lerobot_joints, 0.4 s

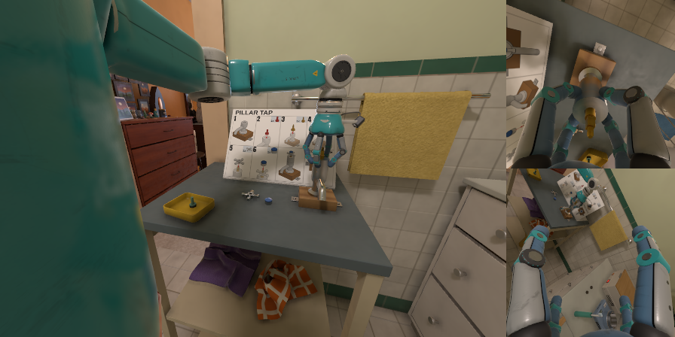R joints 34 74 26 106 -56 86 -114, 382 -350 473, 42 82 -40, 91 -41 11, 126, tips 0 -73 123, 72 0 123, 0 72 123, -72 0 123. L joints 68 56 -58 78 -97 94 -40, 543 330 129, -1 0 -100, 26 -96 0, 35, tips 0 24 122, 24 0 122, 0 -25 123, -24 0 123. Torso joints 452. Head 55 19. Camera 131 76 267, 55 77 -33, 81 -58 0
{"right_j1.pos": 33.6, "right_j2.pos": 73.9, "right_j3.pos": 25.8, "right_j4.pos": 105.7, "right_j5.pos": -55.8, "right_j6.pos": 86.3, "right_j7.pos": -114.2, "right_grip.pos": 100, "right_thumb_x.pos": 0.0, "right_thumb_y.pos": -72.6, "right_thumb_z.pos": 123.2, "right_index_x.pos": 72.4, "right_index_y.pos": 0.0, "right_index_z.pos": 123.3, "right_middle_x.pos": 0.0, "right_middle_y.pos": 72.4, "right_middle_z.pos": 123.3, "right_ring_x.pos": -72.4, "right_ring_y.pos": 0.0, "right_ring_z.pos": 123.3, "left_j1.pos": 68.5, "left_j2.pos": 55.6, "left_j3.pos": -57.6, "left_j4.pos": 78.0, "left_j5.pos": -96.8, "left_j6.pos": 93.6, "left_j7.pos": -40.3, "left_grip.pos": 28, "left_thumb_x.pos": 0.0, "left_thumb_y.pos": 23.8, "left_thumb_z.pos": 122.5, "left_index_x.pos": 24.4, "left_index_y.pos": 0.0, "left_index_z.pos": 122.5, "left_middle_x.pos": 0.0, "left_middle_y.pos": -25.1, "left_middle_z.pos": 122.6, "left_ring_x.pos": -24.5, "left_ring_y.pos": 0.0, "left_ring_z.pos": 122.8, "t1.pos": 451.9, "pan.pos": 54.6, "tilt.pos": 19.5}

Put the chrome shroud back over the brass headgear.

{"right_j1.pos": 33.6, "right_j2.pos": 73.9, "right_j3.pos": 25.7, "right_j4.pos": 105.7, "right_j5.pos": -55.8, "right_j6.pos": 86.3, "right_j7.pos": -114.2, "right_grip.pos": 100, "right_thumb_x.pos": 0.0, "right_thumb_y.pos": -72.5, "right_thumb_z.pos": 123.2, "right_index_x.pos": 72.3, "right_index_y.pos": 0.0, "right_index_z.pos": 123.3, "right_middle_x.pos": 0.0, "right_middle_y.pos": 72.3, "right_middle_z.pos": 123.3, "right_ring_x.pos": -72.3, "right_ring_y.pos": 0.0, "right_ring_z.pos": 123.3, "left_j1.pos": 68.5, "left_j2.pos": 55.4, "left_j3.pos": -57.6, "left_j4.pos": 77.6, "left_j5.pos": -96.9, "left_j6.pos": 93.6, "left_j7.pos": -40.0, "left_grip.pos": 31, "left_thumb_x.pos": 0.0, "left_thumb_y.pos": 26.2, "left_thumb_z.pos": 122.9, "left_index_x.pos": 26.6, "left_index_y.pos": 0.0, "left_index_z.pos": 122.6, "left_middle_x.pos": 0.0, "left_middle_y.pos": -27.4, "left_middle_z.pos": 122.8, "left_ring_x.pos": -26.9, "left_ring_y.pos": 0.0, "left_ring_z.pos": 123.0, "t1.pos": 451.9, "pan.pos": 54.5, "tilt.pos": 19.4}
